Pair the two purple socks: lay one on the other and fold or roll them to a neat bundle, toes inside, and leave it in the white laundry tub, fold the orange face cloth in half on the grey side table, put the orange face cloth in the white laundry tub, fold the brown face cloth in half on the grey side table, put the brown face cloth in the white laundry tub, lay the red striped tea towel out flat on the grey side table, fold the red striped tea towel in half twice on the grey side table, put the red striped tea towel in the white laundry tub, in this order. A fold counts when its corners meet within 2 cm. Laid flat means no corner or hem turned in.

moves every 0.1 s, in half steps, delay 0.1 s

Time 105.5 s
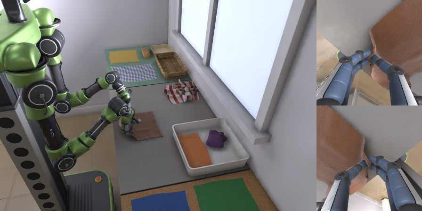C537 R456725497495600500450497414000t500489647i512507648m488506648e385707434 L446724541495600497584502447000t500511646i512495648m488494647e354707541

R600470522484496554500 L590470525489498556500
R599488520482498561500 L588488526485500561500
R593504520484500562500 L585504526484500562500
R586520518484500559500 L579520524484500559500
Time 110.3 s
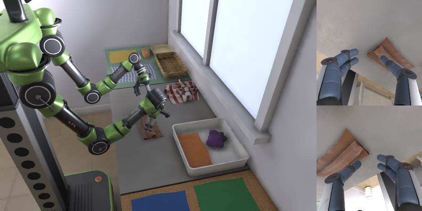C537 R485714494475597494472487405036t500473645i512526647m488526647e423697450 L471712566491599489578500438050t500534645i512467647m488467647e393700555

R447506584510484471500t500505500i500495500m500495500
R425512615513478461500t500505500i500495500m500495500 L497498500
R424520616513480461500t500502500i500498500m500498500
R436538599510486471500t500506499i500496499m500496499
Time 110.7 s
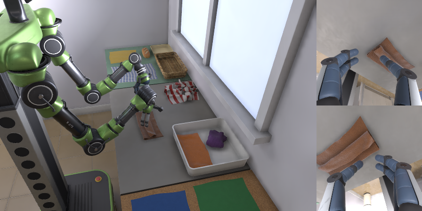C537 R477716507490599497479495402026t500478645i512521647m488521647e416700452 L471712566491599489578500438050t500534645i512467647m488467647e393700555

R449556580507492484500t500502500i500498500m500499500
R464568560t500505499i500496499m500496499
R471570547t500498501i500501501m500500501
R481560528
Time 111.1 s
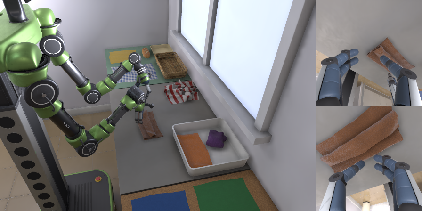C537 R469725521500600500483500401020t500482645i512518646m488519646e406703452 L471712567491599489578500438050t500534645i512467647m488467647e393700555

R490550513
R502534506t500499500m500501500
R514520504
R529508507
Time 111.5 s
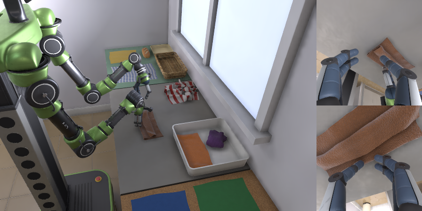C537 R468733524500600500484500401024t500479646i512520647m488520647e404703451 L471712567491599489578500438050t500534645i512467647m488467647e393700555

R544500510
R555496514
R563492514
R567490515 L499498498
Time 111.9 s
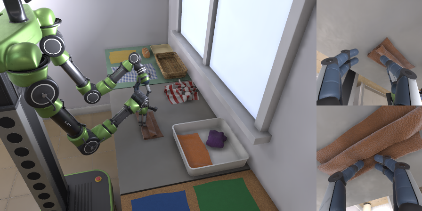C537 R475734526499600500483500401024t500479646i512520647m488520647e408702454 L471712567491599489578500438050t500534645i512467647m488467647e393700555

R572486516
R576482518
R574478512500500497500t500496500i500504500m500504500 L499498498502502499500
R558468486499498496500t500488500i500512500m500512500 L499500493503506497500
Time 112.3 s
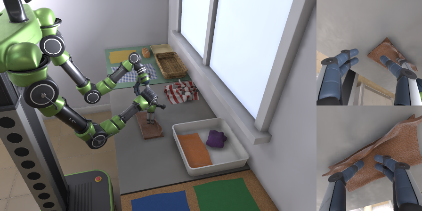C537 R488732529499600500483500401024t500479646i512520647m488520647e417698459 L471712567491599489578500438050t500534645i512467647m488467647e393700555

R537460454499496493500t500488500i500512500m500512500 L500502487506510495500
R512450413500494490500 L501504479509516492500
R491446384498494488500 L501506473513520487500
R478442366497494487500 L500506472514524486500
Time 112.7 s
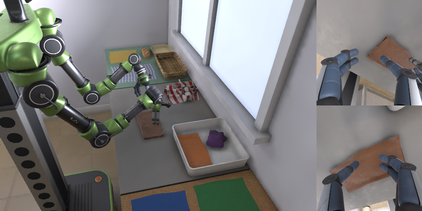C537 R494725521503600500486501401048t500467646i512532647m488532647e422696459 L471713565494600493574500433050t500534645i512467647m488467647e392701554

R474444364497492487500 L500508472514524486500
R477452382498494488500 L501506476511522488500
R483462409498494491500 L501506482508516491500
R489476445
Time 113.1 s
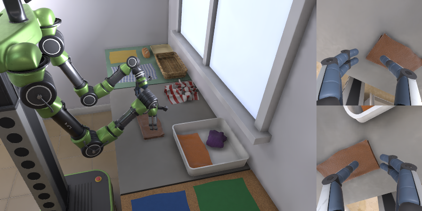C537 R491716500511599500490501401049t500466646i512533647m488533647e415701449 L472714561501600501565500424050t500534645i512467647m488467647e389702551

L499502496
L499498498502502499500
L499498498
hold
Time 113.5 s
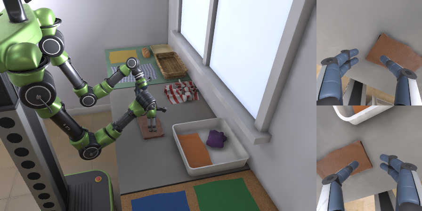C537 R490714495512599499491500400049t500466646i512533647m488533647e413702447 L472714560503600502562500422050t500534645i512467647m488467647e388702550

hold
hold
R500522513506484508500 L507522487493518498500
R500544526511468514500 L517544473487538497500
R504558533515458519500 L522558467483548498500
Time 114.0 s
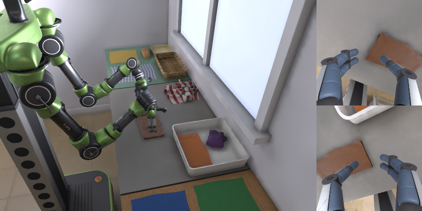C537 R490716496510599501495501400049t500466646i512533647m488533647e413702447 L472716559503600501559499419050t500534645i512467647m488467647e388702550

R502552532514460517500 L522554470485546497500
R502540524511470514500 L514540476487534497500
R498526517508478509500 L509528482492524499500
R498514510 L504514489494514499500
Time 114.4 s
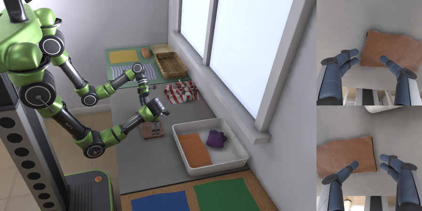C537 R490725501500600509516509402049t500466646i512533647m488533647e418700448 L476725554504600492537491407050t500534645i512467647m488467647e390702551

R498506504
hold
hold
hold
R499520498500494500500 L497520500502504499500
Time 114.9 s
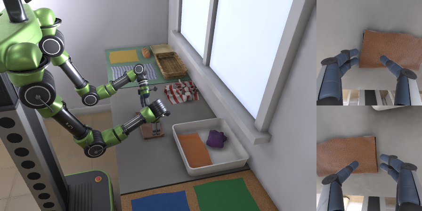C537 R490726502498599510519511402049t500466646i512533647m488533647e419700448 L477726553503599490533489406050t500534645i512467647m488467647e391701551

R499540498500490500500 L497540500502510499500
R499554498500488500500 L497554500500512500500
R499550498500490500500 L499550498500510500500
R499538498 L499538498500506500500
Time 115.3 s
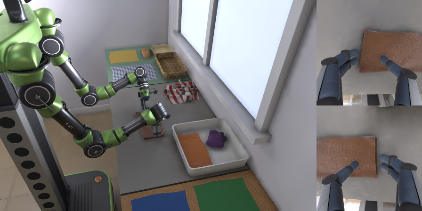C537 R490732502497599510524511404049t500466646i512533647m488533647e419700448 L476732553503599490528490405050t500534645i512467647m488467647e390702551

R497524500 L499524498
R497512500 L497512500
Rt500504500i500495500m500495500 Lt500496500i500504500m500504500
R497504503t500505500 L499502496t500495500i500505500m500505500
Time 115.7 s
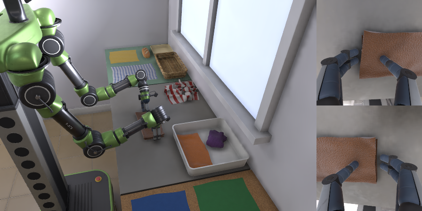C537 R490736502497599510526510404049t500466646i512533647m488533647e418700447 L476736553503599490526490404050t500534645i512467647m488467647e390702551

R496504508t500505500i500494500m500495500 L501502492t500495500i500505500m500505500
R496504511t500505500i500494500m500494500 L503502487t500495500i500505500m500505500
R494502512t500505500i500494500m500494500 L503502487t500495500i500505500m500505500
R494502512t500505500i500495500m500495500 L501502486t500495500i500505500m500505500
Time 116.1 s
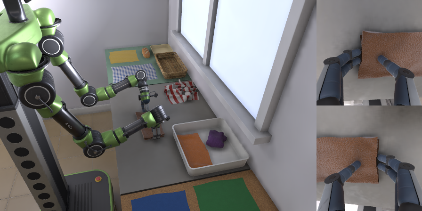C537 R490736503497599510526510404037t500472646i512527647m488526647e418700448 L477737552503599490526490404038t500528645i512473647m488473647e390702550

R494502512t500505500i500495500m500495500 L501500486t500495500i500505500m500505500
R494502512t500505500i500495500m500494500 L501500486t500495500i500505500m500505500
R493502513t500505500i500495500 L501500486t500496500i500505500m500505500
R493502513t500505500i500495500m500494500 L501500486t500496500i500505500m500505500
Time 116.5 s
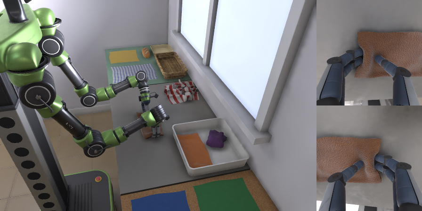C537 R490737505497599510526510404024t500479645i512521647m488520647e418700448 L477737550503599490526490404025t500521645i512479647m488479647e390702550

R493500513t500504500i500495500m500494500 L501500486t500496500i500505500m500505500
R494500512t500504501i500495500m500494500 L501500486t500496501i500505500m500505500
R494502512t500504501i500494500m500494500 L503500487t500497501i500505500m500505500
Rt500504500i500494499m500494499 Lt500496501i500505500m500505500
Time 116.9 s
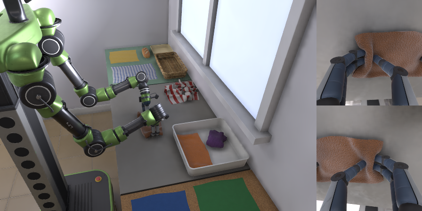C537 R489737507497599510526511404014t500484645i512518647m488514647e418700449 L478737548503599490526490404016t500516645i512483647m488483647e390702549

Rt500505500i500493499m500493499 L501502494t500495500i500506500m500506500
Rt500505500i500493499 Lt500495500i500506500m500506500
R498498501t500501500i500493499m500494499 L499498498t500494499i500507499m500507499
R497480500t500500499i500493499m500493499 L498480501t500500499i500508499m500508499
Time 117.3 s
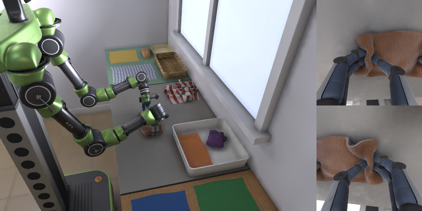C537 R489736508497599510526511404008t500488646i512514648m488511648e418700450 L478736546503599490526489404008t500512646i512487648m488487648e390702549

R499458498i500498499m500492499 L498458501i500508499m500508499
R499444498m500492499 L500442503t500499499i500503498m500508498
R497442497m500492498 L497440503t500498500m500508499
R497460497t500507497i500494498m500494497 L497458503i500500499m500508499
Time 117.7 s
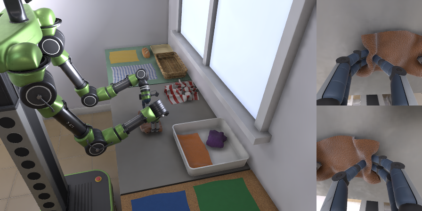C537 R489730508497599510526511404008t500485646i512512647m488507648e419699450 L478730547503599490526490404007t500515646i512490647m488492648e391702549

R497478497t500512495i500490497m500491495 Lt500495498i500505499m500505498
Rt500516494i500488496m500489494 Lt500489495i500510497m500509495
Rt500515494 Lt500484493i500513495m500512493
Ri500493497 Li500512495
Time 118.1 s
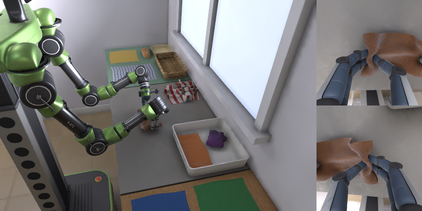C537 R489726508497599510526511404002t500487645i512506645m488507647e420699450 L478726547503599490526490404005t500514646i512492647m488493648e393701550

Lm500513494
hold
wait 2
R511468486499500493500 L511468486505500491500
R526438471500500487500 L524438473509502482500
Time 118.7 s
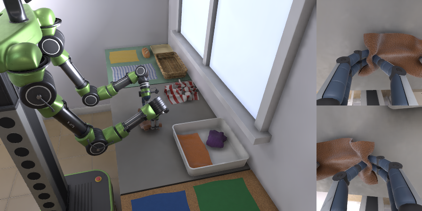C537 R489726508497599510526510404002t500487645i512506645m488507647e420699450 L478726547503599490526490404004t500514646i512493647m488493648e393701550

R540416454499502483500 L541416459511502476500
R550418444500502484500 L551418448511502476500
R562432434500502484500 L565432437509502482500
R575448424501502486500 L577448427
